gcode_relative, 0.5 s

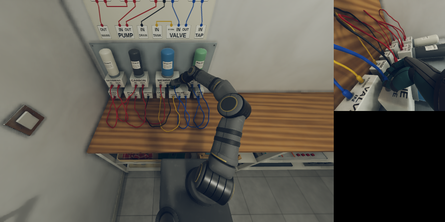R 648 102 1004, 45 -3 -89, 7 100 0, 8, tips 11 29 104, 20 50 105, 5 50 105. Base. Head 0 52. Camera 15 159 1539, 61 0 -79, 0 -100 0

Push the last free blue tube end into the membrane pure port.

G91 G1 X6.1 Y-0.6 Z-0.2 A0.0 B0.0 C0.0 S0.0
M100 (thumb) 1.1 3.8 -2.2
M100 (index) -0.9 -2.9 -1.7
M100 (middle) 0.3 -1.0 -1.0
